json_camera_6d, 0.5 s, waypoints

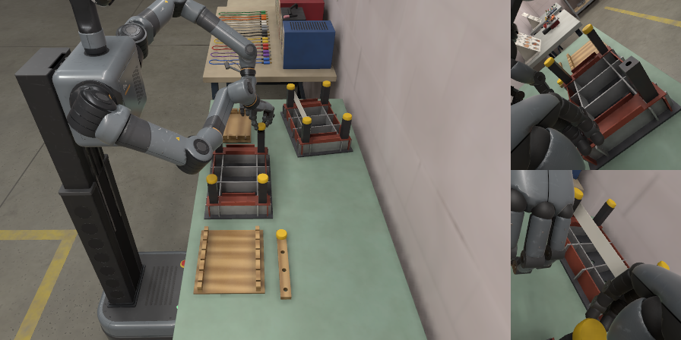R 23 -181 1542, 1 76 65, 76 -42 49, 29, tips 16 23 123, 25 69 125, 6 68 124, -13 42 57. L -44 -259 1653, 1 77 64, -3 -64 77, 44, tips 17 -16 124, 26 -77 124, 6 -77 125, -15 -77 121. Base. Camera 1044, -1 -76 -64
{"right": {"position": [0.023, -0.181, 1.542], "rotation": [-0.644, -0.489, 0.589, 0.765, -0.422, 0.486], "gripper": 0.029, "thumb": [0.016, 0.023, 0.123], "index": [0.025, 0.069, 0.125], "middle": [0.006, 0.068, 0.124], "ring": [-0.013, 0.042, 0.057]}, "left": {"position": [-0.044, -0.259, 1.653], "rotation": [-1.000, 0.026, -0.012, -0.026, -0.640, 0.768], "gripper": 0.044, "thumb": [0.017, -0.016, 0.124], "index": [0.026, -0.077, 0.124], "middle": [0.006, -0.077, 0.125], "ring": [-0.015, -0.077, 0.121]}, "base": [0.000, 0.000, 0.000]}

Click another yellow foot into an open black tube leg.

{"right": {"position": [0.023, -0.173, 1.549], "rotation": [-0.644, -0.488, 0.589, 0.765, -0.423, 0.486], "gripper": 0.014, "thumb": [0.023, 0.062, 0.107], "index": [0.024, 0.048, 0.117], "middle": [0.006, 0.048, 0.116], "ring": [-0.013, 0.043, 0.056]}, "left": {"position": [-0.044, -0.259, 1.653], "rotation": [-1.000, 0.026, -0.012, -0.026, -0.640, 0.768], "gripper": 0.044, "thumb": [0.017, -0.016, 0.124], "index": [0.026, -0.077, 0.124], "middle": [0.006, -0.078, 0.125], "ring": [-0.015, -0.077, 0.121]}, "base": [0.000, 0.000, 0.000]}
